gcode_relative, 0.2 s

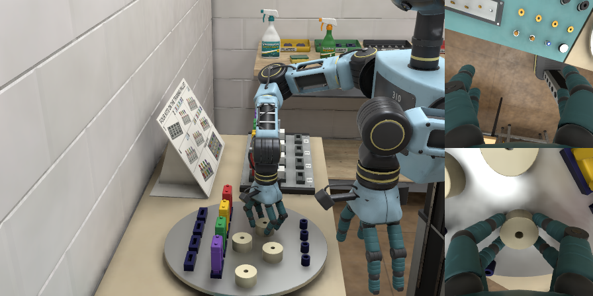R 383 -116 48, 0 0 -100, 55 -83 0, 34, tips 19 -25 131, 19 25 131, -19 26 131, -19 -26 131. L 358 443 338, 0 0 -100, 0 -100 0, 112, tips 19 66 131, 19 -66 131, -19 -66 131, -19 66 131. Base. Camera 688 1088 843, -14 -90 -42, -99 16 -2

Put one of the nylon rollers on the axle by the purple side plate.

T1 G91 G1 X0.6 Y-0.4 Z7.5 A0.0 B0.0 C0.0 S17.0
T1 M100 (thumb) 0.0 5.7 -1.8
T1 M100 (index) 0.0 -8.8 -3.6
T1 M100 (middle) 0.0 -9.3 -3.6
T1 M100 (ring) 0.0 8.3 -3.1
